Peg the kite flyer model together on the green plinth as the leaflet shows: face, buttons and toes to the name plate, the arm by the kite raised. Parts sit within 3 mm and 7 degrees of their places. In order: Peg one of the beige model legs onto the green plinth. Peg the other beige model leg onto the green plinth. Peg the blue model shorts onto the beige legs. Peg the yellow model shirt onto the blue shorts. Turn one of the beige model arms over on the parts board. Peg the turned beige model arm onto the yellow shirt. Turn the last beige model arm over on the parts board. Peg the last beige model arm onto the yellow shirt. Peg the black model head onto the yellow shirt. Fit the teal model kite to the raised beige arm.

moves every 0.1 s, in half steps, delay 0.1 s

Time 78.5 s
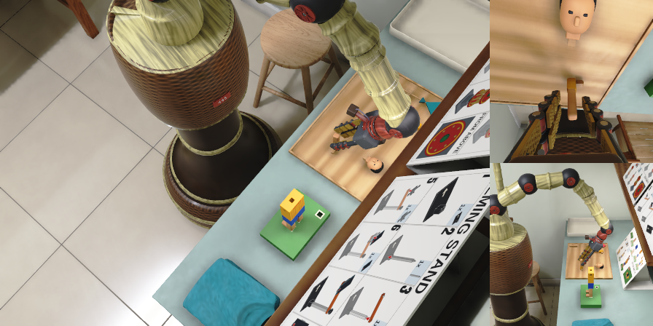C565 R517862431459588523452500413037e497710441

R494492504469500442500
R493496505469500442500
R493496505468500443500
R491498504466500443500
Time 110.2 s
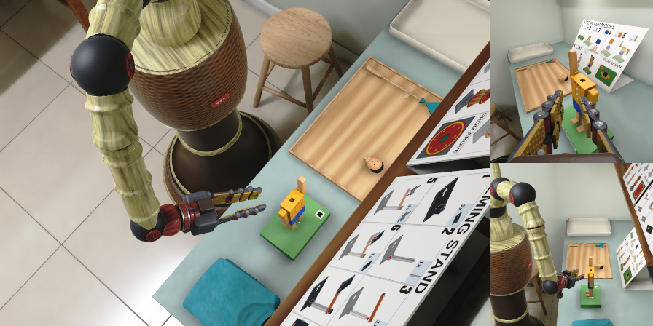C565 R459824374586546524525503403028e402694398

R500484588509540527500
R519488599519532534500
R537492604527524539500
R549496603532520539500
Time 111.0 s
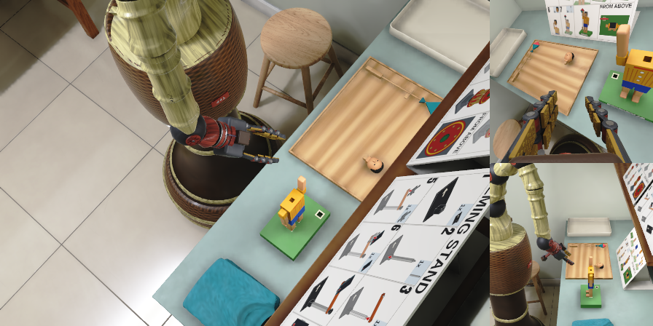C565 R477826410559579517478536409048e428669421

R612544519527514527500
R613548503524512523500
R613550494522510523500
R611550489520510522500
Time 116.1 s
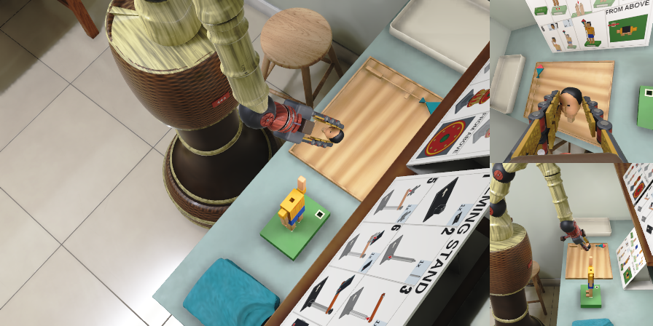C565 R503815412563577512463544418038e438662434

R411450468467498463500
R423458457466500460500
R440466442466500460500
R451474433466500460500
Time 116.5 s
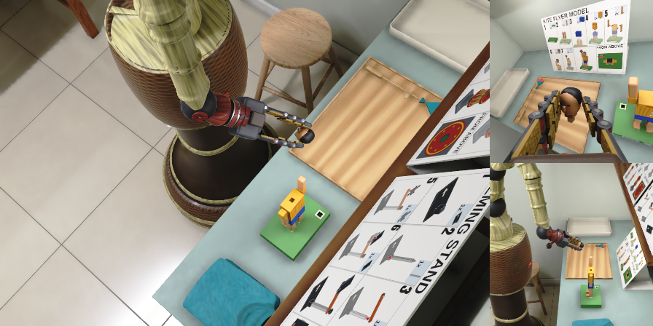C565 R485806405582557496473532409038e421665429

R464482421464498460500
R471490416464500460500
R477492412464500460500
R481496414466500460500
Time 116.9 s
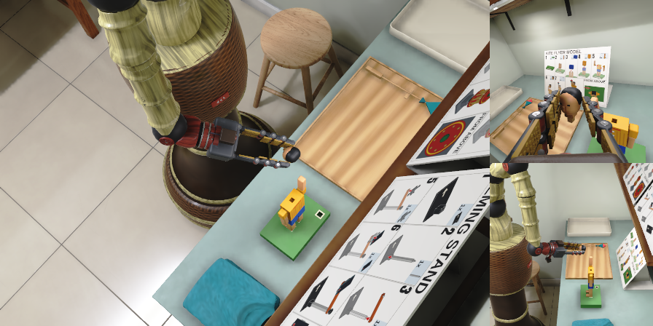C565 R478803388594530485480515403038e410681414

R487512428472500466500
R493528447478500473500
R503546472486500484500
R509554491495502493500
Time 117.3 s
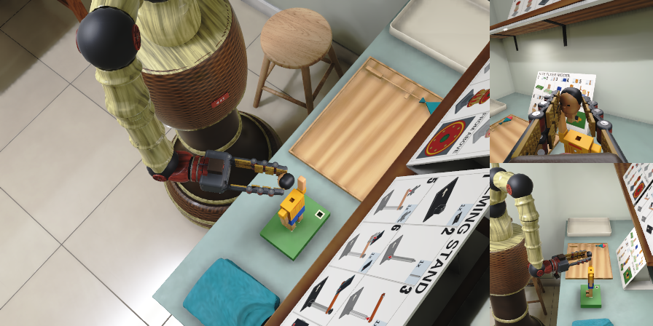C565 R475806373598505482482501402038e407701401

R510546503
R508530506500500500500
R504514506
hold
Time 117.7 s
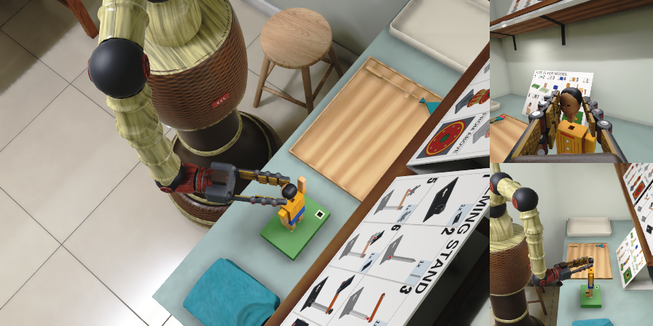C565 R477815373598503482482500402038e408709398

R501498503
hold
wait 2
R503498504
R504498506
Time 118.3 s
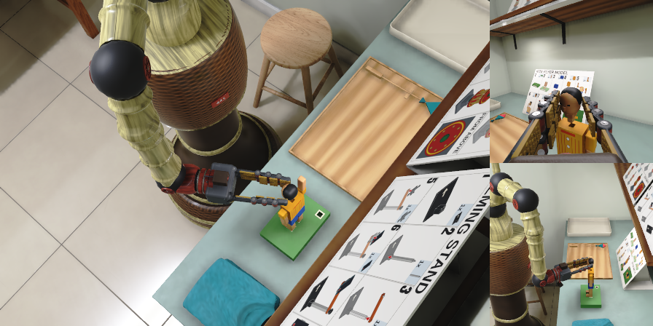C565 R477816373598504482482500402038e408709398

hold
hold
R501496503
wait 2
R502500501
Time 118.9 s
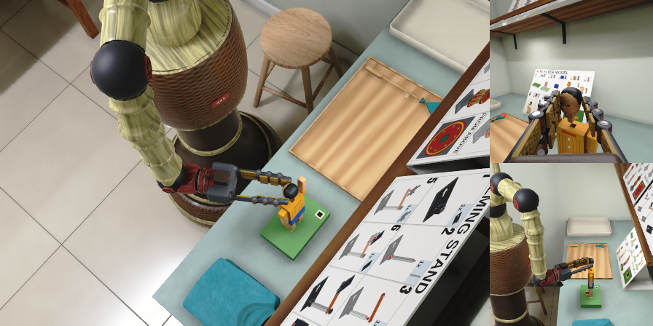C565 R477816373598504482482500402038e408709398

R504504497500498500500
R504506497502496501500
R504506497
R502506501
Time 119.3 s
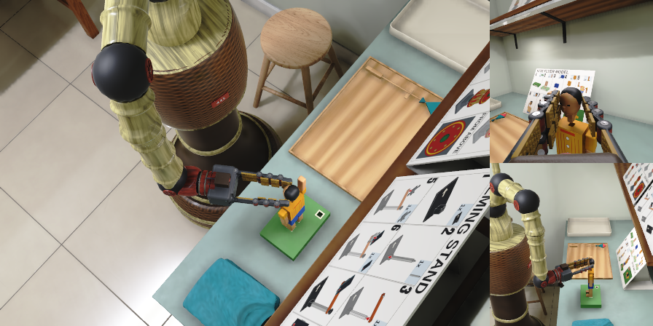C565 R478817372599504484484501401038e409710397

R503506504499500502500
R500506504
R501506503
R499506502
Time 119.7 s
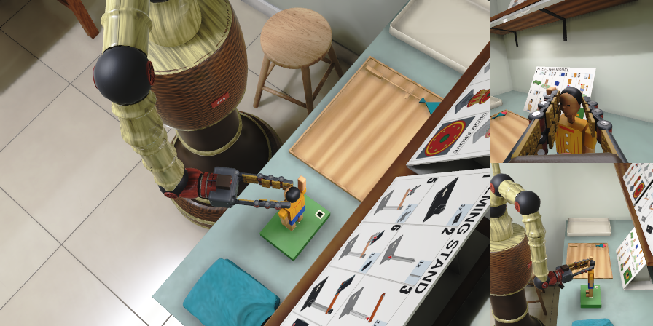C565 R478819372599505484484501401038e409712396

R501506503
R501504503
R500502504
R500500504
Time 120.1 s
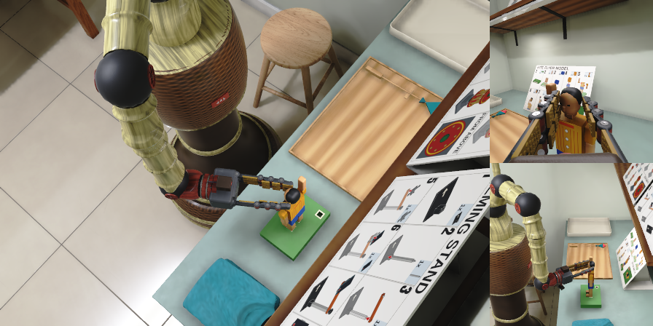C565 R478821372599505484484501401038e409713396

R500502504
R501500503
hold
hold
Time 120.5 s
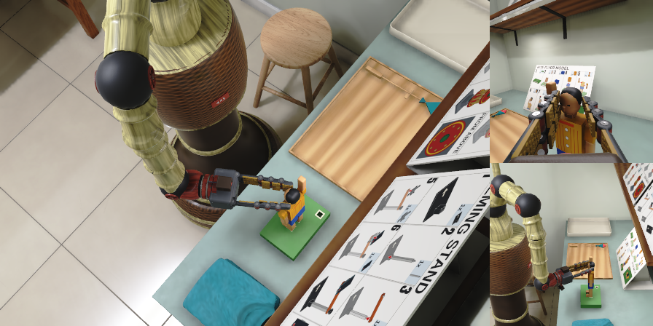C565 R478821372599505484484501401038e409714395

R501500503500500500511
hold
hold
hold
hold
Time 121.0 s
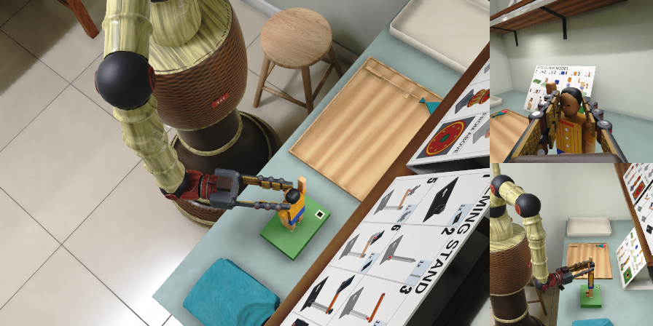C565 R478822372599504484484501401038e409714395

hold
hold
hold
R494496504
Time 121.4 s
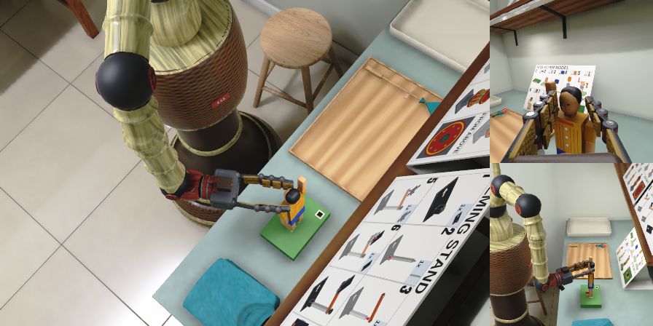C565 R478822372599505484484501401049e409714395

R484496505
R469494509
R452492511
R443480516499500502500
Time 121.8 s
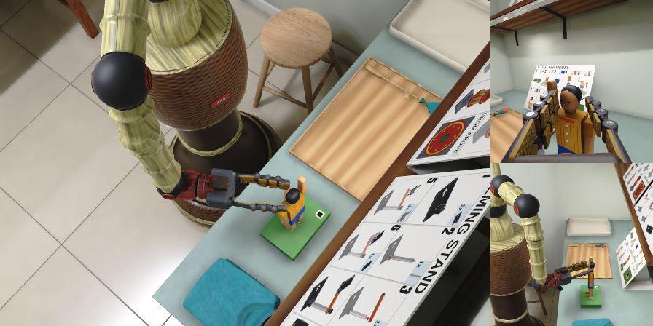C565 R473822373599505484484501401049e403714396

R446462518501500503500
R469458525504506513483
R505478538511516528500
R531498549512526538500
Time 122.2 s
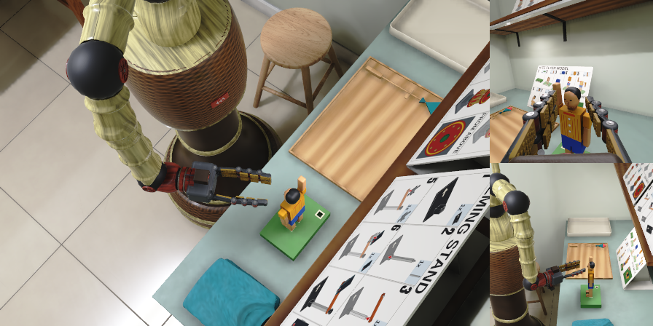C565 R464816376597511480480502402049e399701403

R538508549512530542500
R535512545510530543500
R533512541510530543500
R532514543509528545500
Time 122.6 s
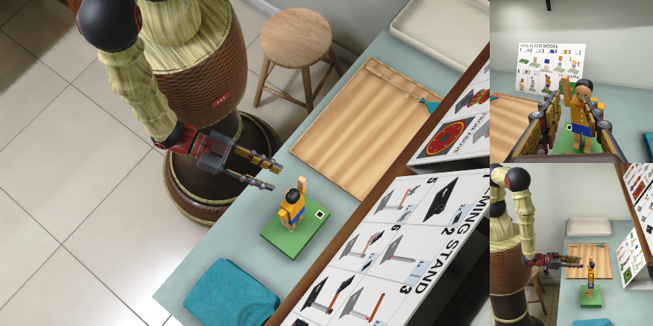C565 R472818386583541463459500409032e416683416

R532514543509526545500
R535514549509522545500
R542514555511518544500
R548516565516514544500
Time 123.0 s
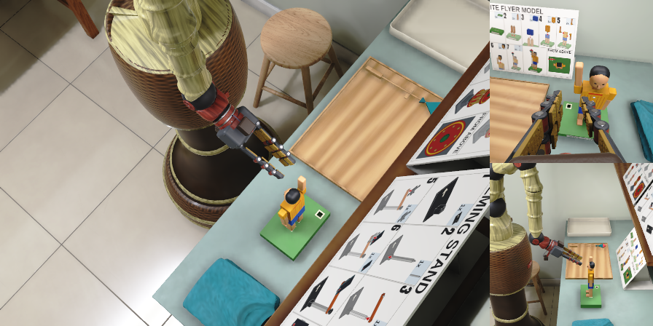C565 R478822395558567454445490417032e437670436

R561522578523508539500
R572526593529500531500
R577528595531496523500
R575528594531496518500
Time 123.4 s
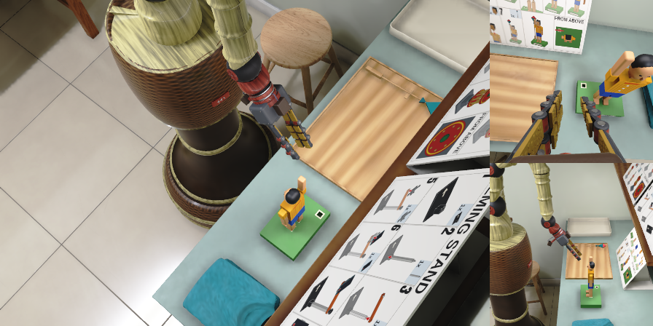C565 R491828413536586465445489417032e453665452

R575528594529496514500
R575526594527498514500
R575526594526500515500
R577528595525502517500
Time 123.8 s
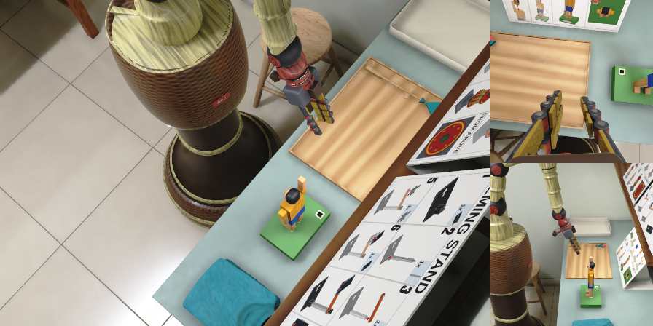C565 R507834433525595483446499416032e466667460

R577528595523502516500
R579526596522502518500
R583524598521502520500
R579524596519502521500
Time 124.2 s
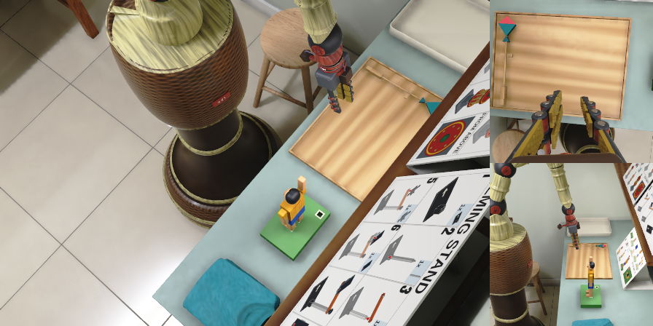C565 R522841453511599498444505417032e480674467

R573524591508504524500
R572524584500506527500
R574526585502508528500
R572528588511508526500
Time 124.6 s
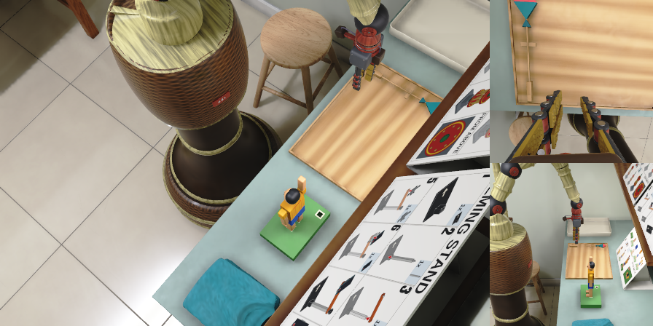C565 R538846472492600502441497419032e495686479

R565530585526510524500
R557532574535510520500
R540544549527508514500
R524552528514504507500
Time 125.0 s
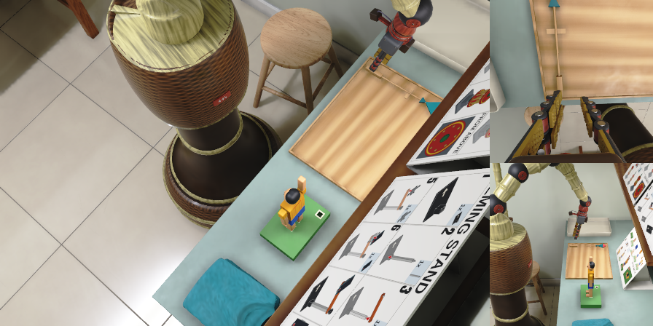C565 R551853489475595520436499423032e507704481

R509548513505502503500
R503532504
R498514499
hold
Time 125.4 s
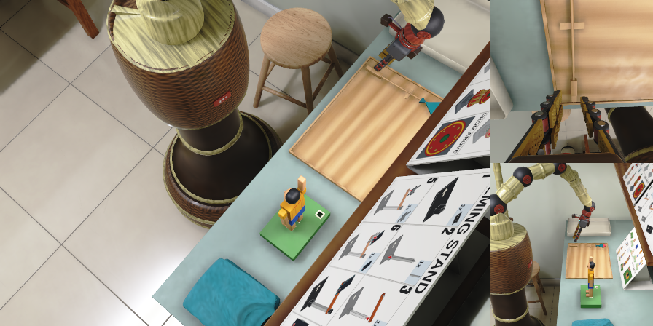C565 R553863492472593523435499424032e510712481

hold
hold
hold
hold
R496496498
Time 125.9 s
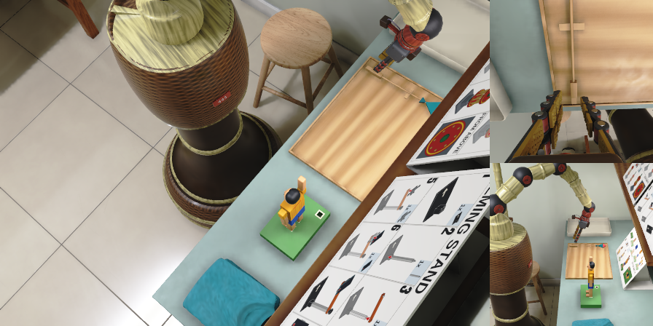C565 R553863492473593523435500424032e510712481

R495496497
R495496497
hold
hold
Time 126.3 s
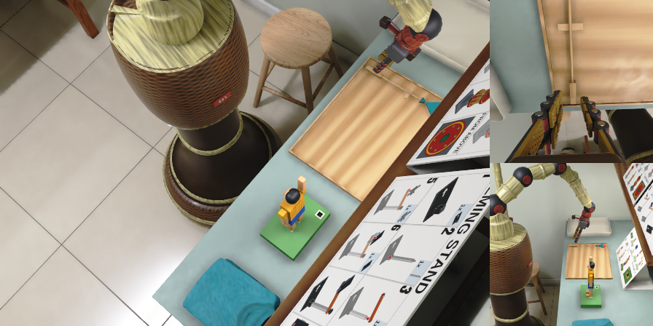C565 R553863492473593523435500424032e510711481

R496506500
R493516501
R491530500
R494536499501502498500
R494532499
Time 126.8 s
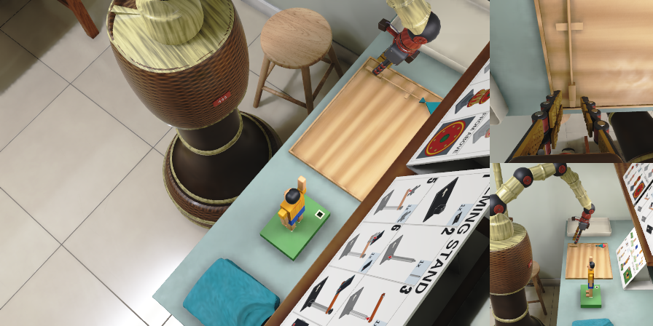C565 R552868491472593523435500424032e512716480

R497520501501500498476
R497510501
hold
hold
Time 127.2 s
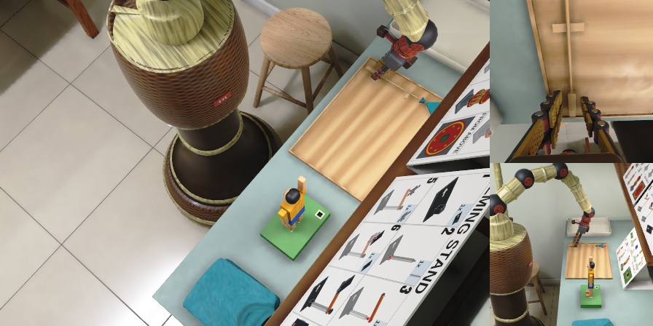C565 R552872491473593524435501424032e512719480

hold
hold
hold
hold
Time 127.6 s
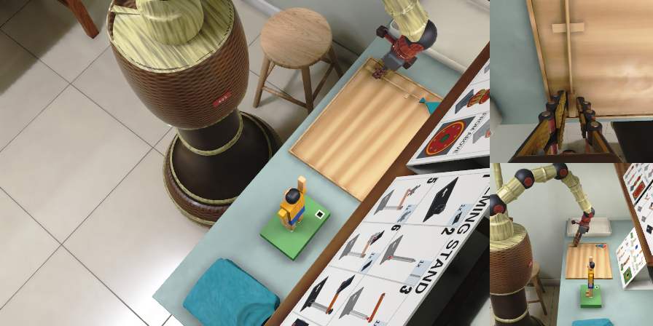C565 R552872491473593524435501424014e512719480

R497498501
hold
hold
R497486501
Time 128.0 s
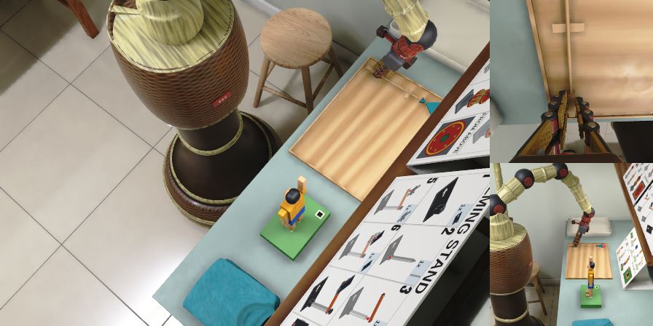C565 R552872491473593524435501424013e512719480

R496470500
R496442498
R495424493496500498500
R484422469483498494500
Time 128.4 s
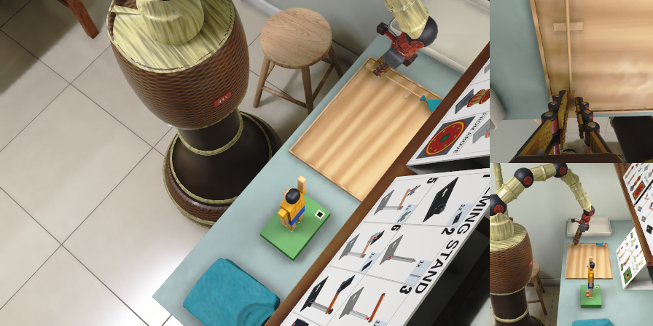C565 R552865491474594524435501424013e509710480

R468434443471496487500
R455458417469498477500
R447476397472500470500
R441488387479500462500
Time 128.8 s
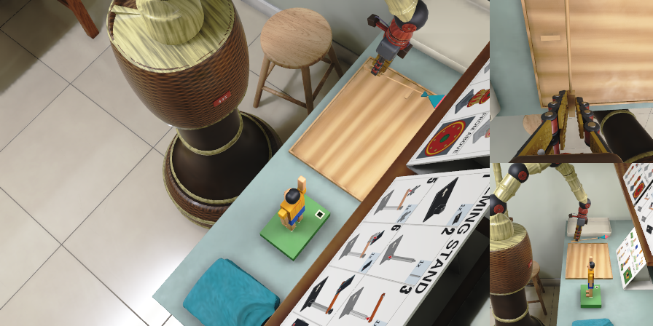C565 R545854478486599506435496424013e499693478

R444488389483500458500
R451490410488498462500
R461492431490498470500
R470494444490498475500
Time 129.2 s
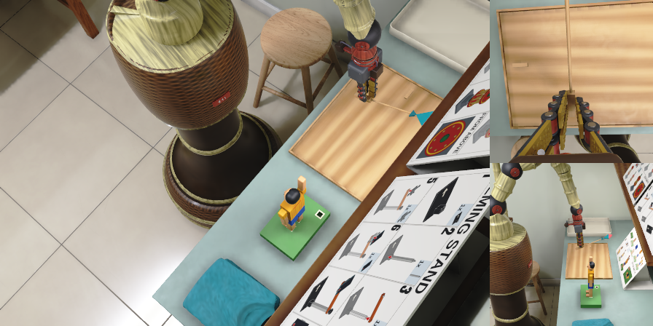C565 R535852457513599496436506423013e489685468

R472494445489498474500
R464492430482498469500
R456488410474498462500
R448488399468500461500
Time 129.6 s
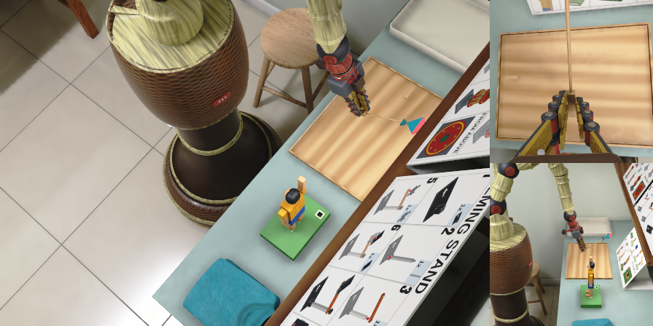C565 R529851444534593487439511422013e481685460

R446488394462502460500
R443488391458506463500
R441486387455510466500
R437486385455514468500
